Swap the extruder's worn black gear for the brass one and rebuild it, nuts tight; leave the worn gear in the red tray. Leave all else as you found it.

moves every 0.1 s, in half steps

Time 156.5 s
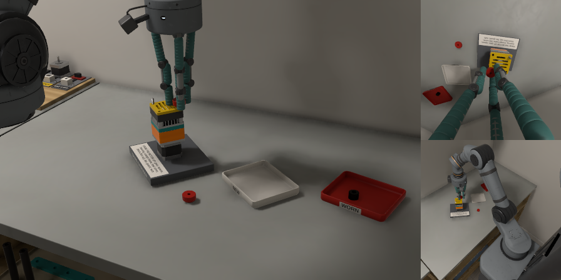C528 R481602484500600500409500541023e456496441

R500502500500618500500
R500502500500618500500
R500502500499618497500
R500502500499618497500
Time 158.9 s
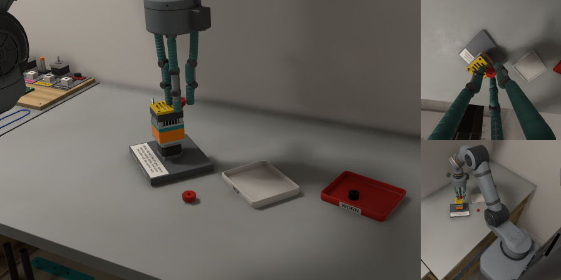C528 R481602484501600500585500552031e451496445

R500500500499382502500
R500500500499382502500
R500500500499382502500
R500500500501382503500
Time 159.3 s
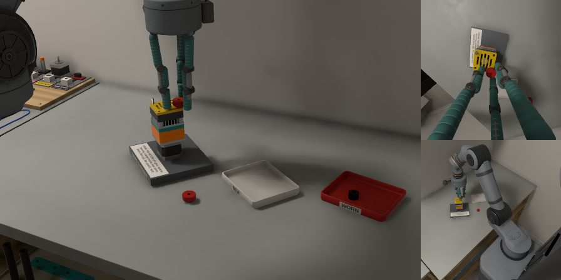C528 R481602484500600499514500599031e453496444

R500500500501382503500
R500500500499382502500
R502498501500382500500
R502498501502382501500
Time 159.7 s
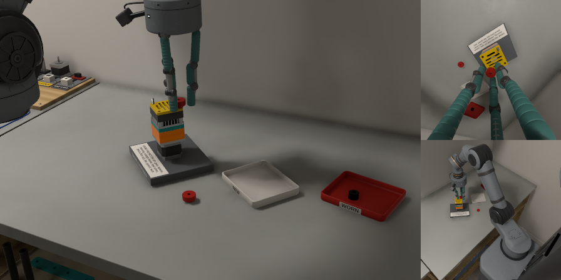C528 R481602484501600500432500573031e455496443

R500500500499384502500
R500500500499384502500
R500500500499382502500
R500500500499382502500
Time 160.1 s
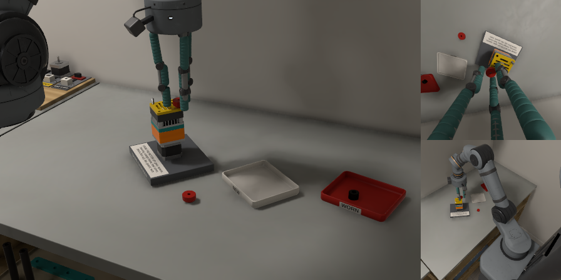C528 R481602484500600500400500505031e456496441

R500500500499382502500
R500500500499382502500
R500500500500382500500
R500500500500382500500
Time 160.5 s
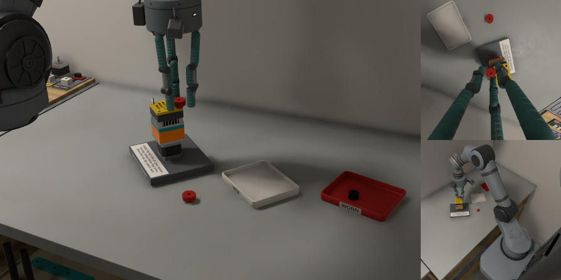C528 R481602484500600500442500419031e457497440

R500500500499382502500
R500500500499382502500
R500500500499382502500
R500500500499390502500
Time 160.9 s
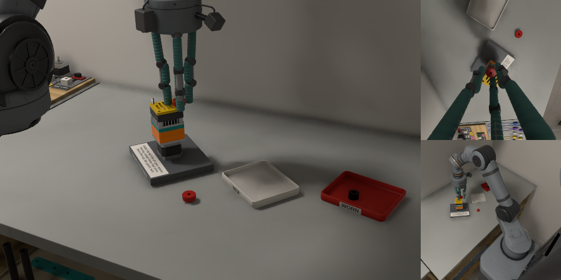C528 R481602484500600500525500403031e458498439

R500500500500432500500
R500500500500484500484
R500500500500546500500e504502495
R502500501500596500500
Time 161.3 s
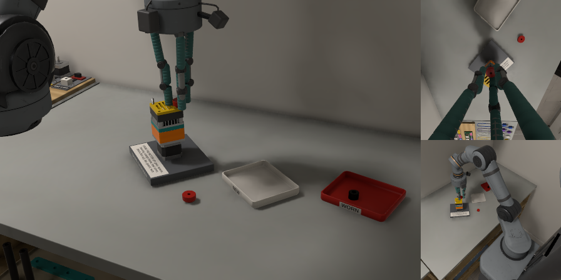C528 R481602484500600500521500402024e458498439

R500500500501616498500
R500500500501618498500
R500500500501620498500
R500500500500620500500
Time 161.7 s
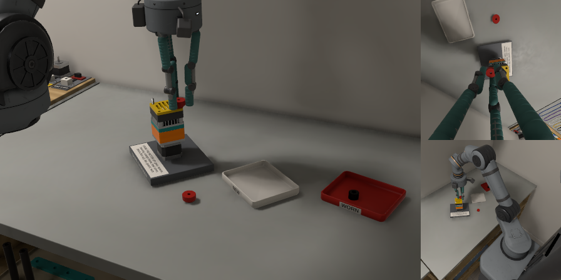C528 R481602484500600500437500423023e458498439

R500500500500620500500
R500500500501618498500
R500500500501618498500
R500500500501620498500
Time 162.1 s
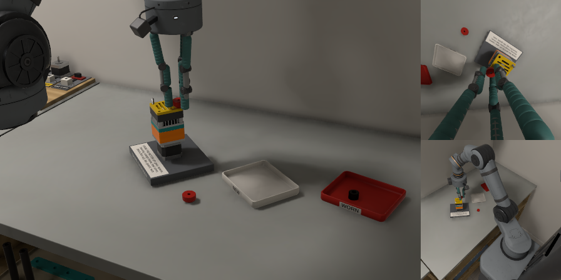C528 R481602484500600500400500501023e457497441

R500500500501620498500
R500500500501618498500
R500500500501618498500
R500500500499620497500
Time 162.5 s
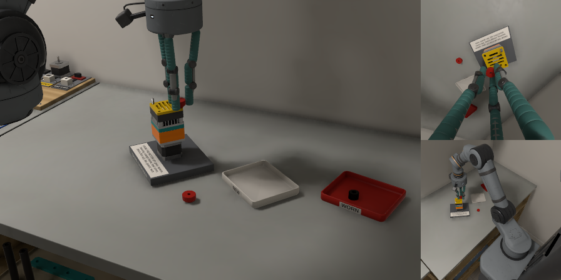C528 R481602484500600500438499578023e456496442

R500500500499620497500
R500500500499618497500
R500500500499618497500
R500500500499620497500
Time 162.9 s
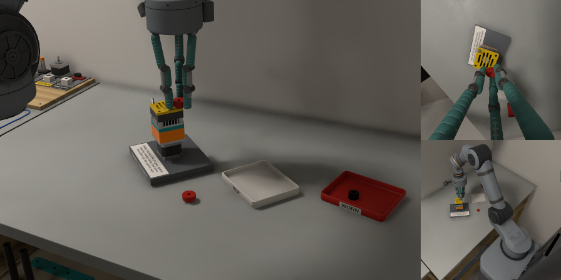C528 R482602484500600500522500598023e454496443

R500500500499620497500
R500500500499620497500
R498500499499620497500
R498500499499618497500
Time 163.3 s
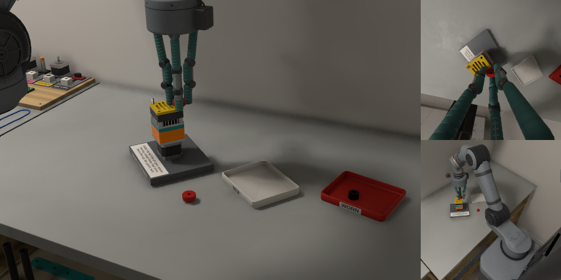C528 R482602484500600500590500543023e452495445

R498500499498618499500
R498500499498618499500
R498500499498620499500
R498500499498612499500
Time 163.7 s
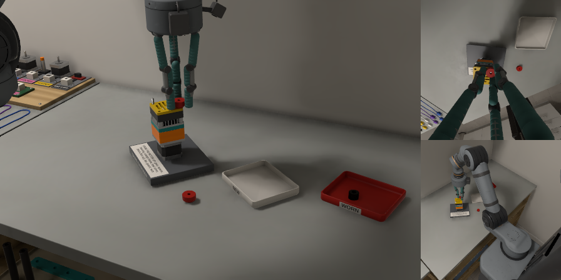C528 R482602484500600501591501458023e450495446

R498500499498570499500
hold
R498500499498504499500
hold
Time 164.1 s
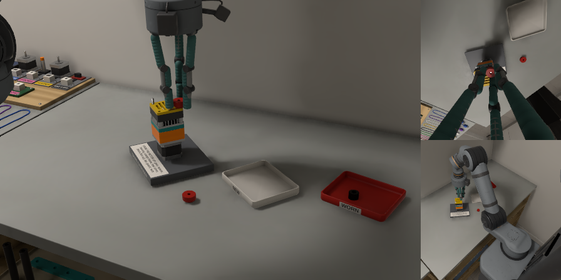C528 R482602484500600501580500440023e449496447

hold
R498500499498450499510
R498500499500400500508e513498492
R500500500500380500500
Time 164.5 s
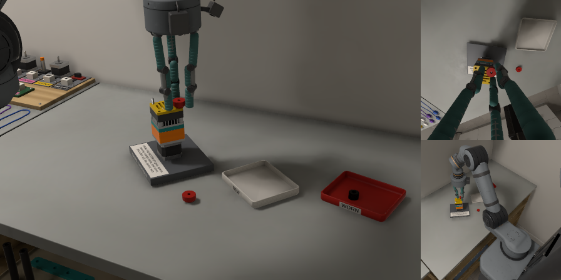C528 R481602484500600500598500483031e450495446

R503500499500380500500
R500500500499380502500
R500500500499380502500
R502500501499382502500
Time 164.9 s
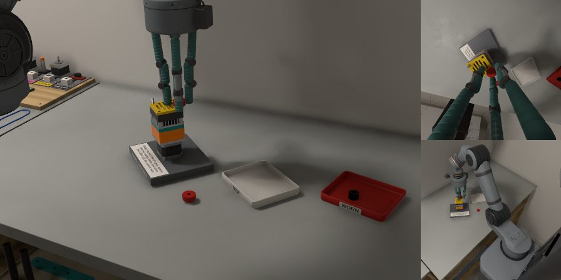C528 R481602484500600500575500566031e452495445

R502500501500382500500
R500500500502380501500
R500500500501380503500
R501500498499382502500
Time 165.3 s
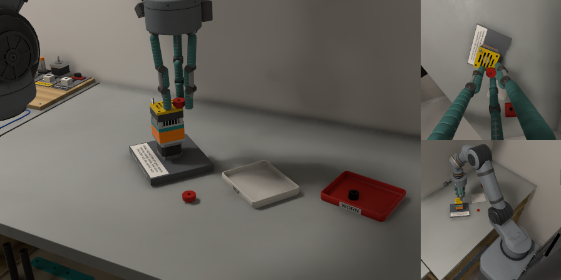C528 R481602484500600500495500600031e454496443

R500500500499382502500
R499500502499382502500
R500500500499382502500
R502500501500380500500
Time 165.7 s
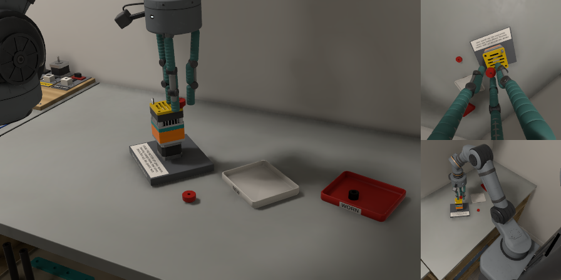C528 R481602484500600500419500559031e455496442

R502500501502380501500
R500500500499382502500
R500500500499382502500
R500502500499380502500
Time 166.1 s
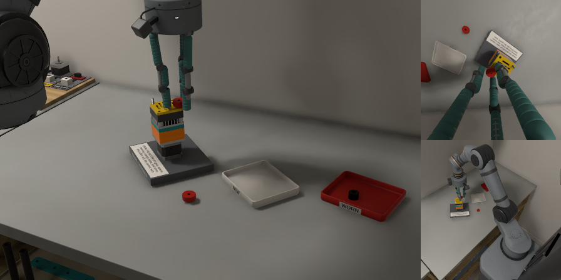C528 R481602484500600500403500474031e457497441

R500500500499380502500
R500500500499382502500
R500500500500382500500
R500500500500382500500
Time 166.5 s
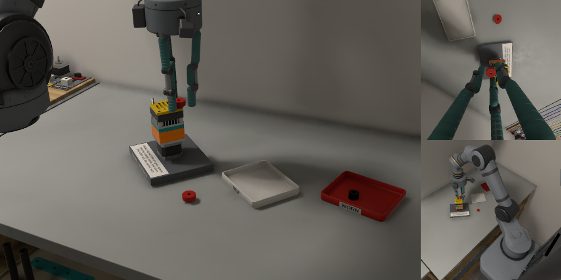C528 R481602484500600500460500409031e458498440

R500500500499380502500
R500500500499380502500
R500500500499390502500
R500500500500432500500
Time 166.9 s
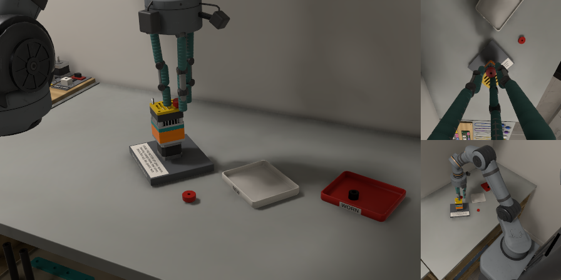C528 R481602484500600500540500408031e458498439

R500500500500484500484
R500500500500546500500
R500500500500594500500
R500500500501614498500
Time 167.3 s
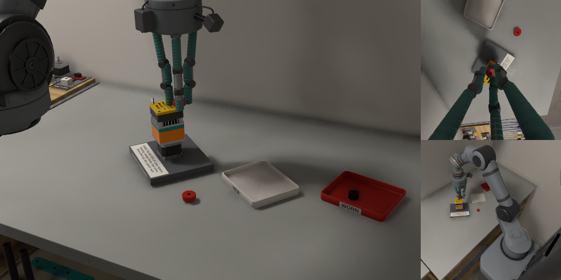C528 R481602484500600500498500400024e458498439

R500500500501618498500
R500500500501620498500e500500500
R500500500500620500500
R500500500500620500500
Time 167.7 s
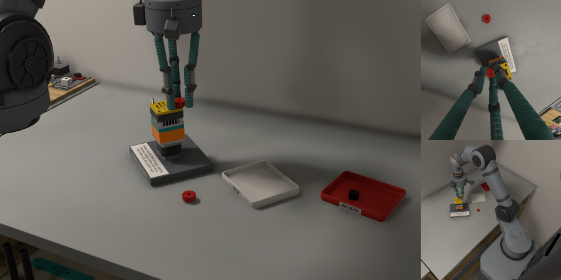C528 R481602484500600500421500439023e458498440

R500500500501620498500
R500500500501620498500
R500500500501618498500
R500500500500618500500
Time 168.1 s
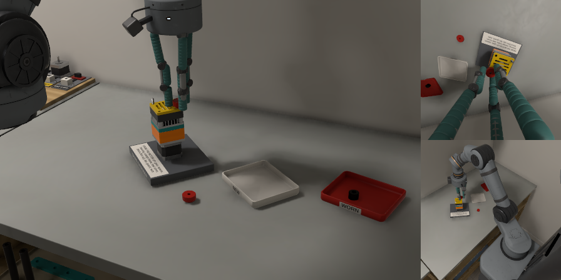C528 R481602484500600500401500512023e457497441

R500500500500620500500
R500500500501620498500
R500500500499620497500
R500500500499618497500
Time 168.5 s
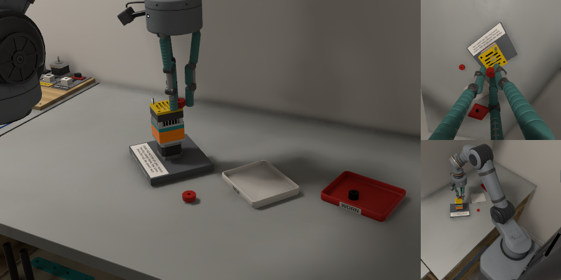C528 R481602484500600500457500590023e455496442

R500500500501618498500
R500500500501620498500
R500500500501620498500
R498500499501618498500
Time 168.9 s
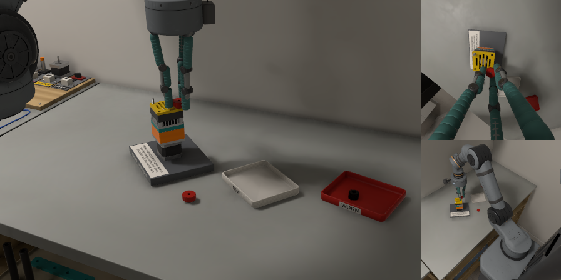C528 R482602484500600500544500590023e454496444

R498500499499618497500
R498500499498620499500
R498500499498620499500
R498500499498620499500
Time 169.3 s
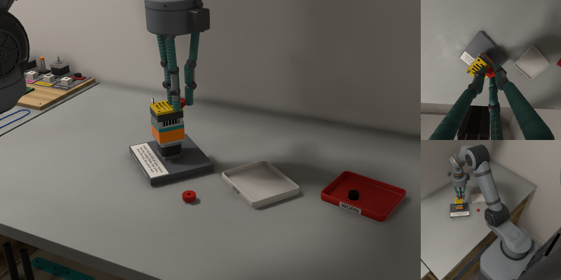C528 R482602484500600500598500522024e452495445

R498500499498618499500
R498500499498618499500
R498500499498612499500
R498500499498570499500
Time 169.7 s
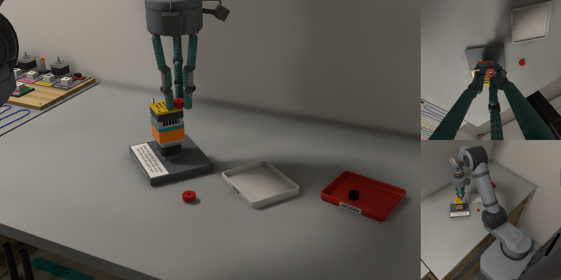C528 R482602484500600500582501443023e450496446

R498500499498524499500
hold
R498500499500500500500
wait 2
R498500499500454500510
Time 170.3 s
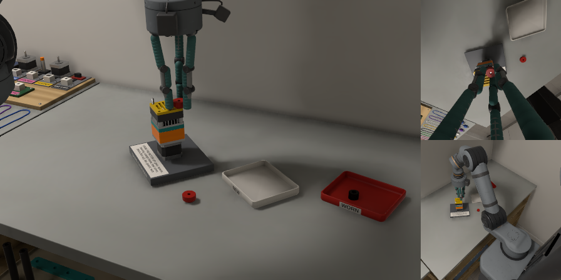C528 R482602484500600500580500439023e449496447

R498500499500406500507
R500500500499388502500e515498492
R502500501499388502500
R502500501500390500500
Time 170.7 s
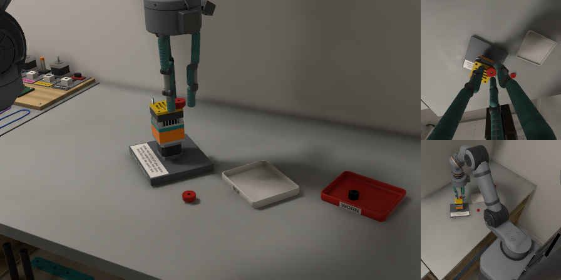C528 R481602484500600500599500511034e452496446

R500500500502390501500
R498500499501390503500
R502500501499390502500
R502500501500390500500
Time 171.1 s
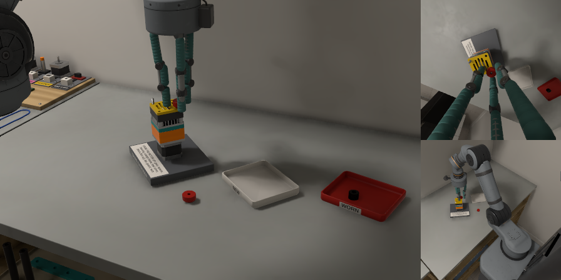C528 R481602484500600500559500580031e453496444

R500500500500390500500
R500500500499390502500
R500500500499388502500
R502500501501388503500
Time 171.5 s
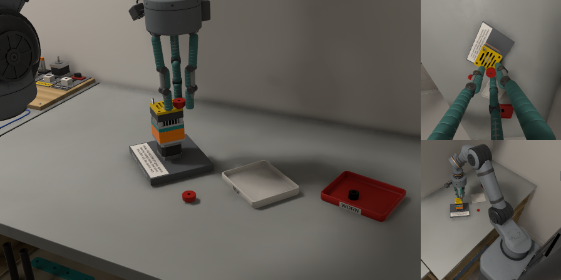C528 R481602484500600500480501598031e454496443

R500500500501390503500
R500500500499390502500
R500500500500390500500
R500500500500390500500
